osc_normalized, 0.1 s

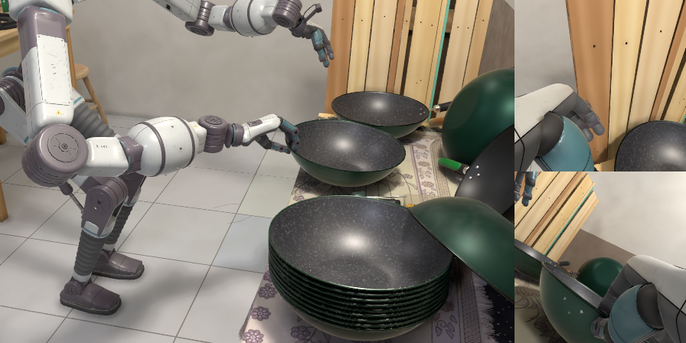R 680 -8 658, 59 36 -73, 62 38 69, 0, tips 22 54 151, 24 71 154, 6 71 153. L 727 480 796, 51 -1 -86, -1 -100 0, 60, tips 21 -18 153, 30 -98 155, 5 -99 154. Base. Camera 923 -1478 1347, -20 87 -46, 97 23 2

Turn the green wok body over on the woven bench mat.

[-0.012, -0.003, -0.036, 0.018, -0.021, 0.000, 1.00, 0.000, 0.000, 0.000, 0.000, 0.000, 0.000, 0.000, 0.000, 0.000, 0.000, 0.000, 0.000, 0.000, 0.000, 0.000, -0.01, 0.000, 0.000, 0.000, 0.000, 0.000, 0.000, 0.000, 0.000, 0.000, 0.000, 0.000, 0.000]
